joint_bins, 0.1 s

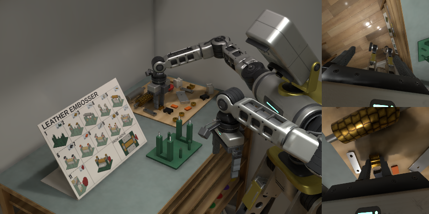R joints 58 94 -74 83 94 -74 48, 322 -593 29, 0 0 -100, -86 -51 0, 27. L joints 123 45 -97 111 -62 97 -113, 369 165 264, 0 0 -100, 0 -100 0, 110. Torso joints 414. Base. Camera 862 1045 1045, -27 -81 -51, -95 32 -1

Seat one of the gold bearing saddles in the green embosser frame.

129 129 129 130 128 126 129 0 128 128 128 128 128 128 128 255 128 128 128 128
